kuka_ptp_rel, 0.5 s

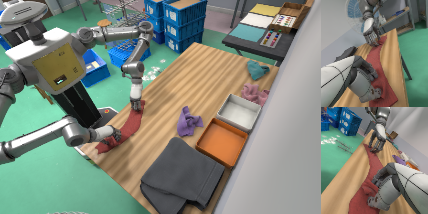R joints 64 61 -69 120 84 -45 -6, 574 -107 819, 1 4 -100, 25 97 4, 36, tips 14 24 134, 25 76 136, 7 76 135, -11 75 132. L joints 57 70 -71 133 57 -44 27, 533 144 820, 3 -4 -100, -54 84 -5, 29, tips 15 -27 134, 25 -72 135, 7 -72 135, -12 -72 131. Torso joints 605. Base. Camera 1083 -253 1601, -42 47 -78, 80 60 -7

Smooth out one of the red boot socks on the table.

R: PTP_REL {A1 0.00, A2 0.64, A3 -0.01, A4 0.44, A5 0.06, A6 -0.33, A7 -0.18}
R: GRIP(57.8)
R: SET_thumb({thumb_x -0.9, thumb_y -7.3, thumb_z -0.3})
R: SET_index({index_x 0.1, index_y 9.3, index_z -0.6})
R: SET_middle({middle_x 0.1, middle_y 4.9, middle_z 0.2})
R: SET_ring({ring_x -0.1, ring_y 6.8, ring_z 0.1})
L: PTP_REL {A1 0.17, A2 0.36, A3 -0.15, A4 0.22, A5 0.36, A6 -0.34, A7 -0.25}
L: GRIP(43.4)
L: SET_thumb({thumb_x -0.9, thumb_y 3.7, thumb_z 0.3})
L: SET_index({index_x 0.0, index_y -3.7, index_z -0.1})
L: SET_middle({middle_x 0.0, middle_y -3.8, middle_z -0.1})
L: SET_ring({ring_x 0.0, ring_y -3.1, ring_z 0.0})
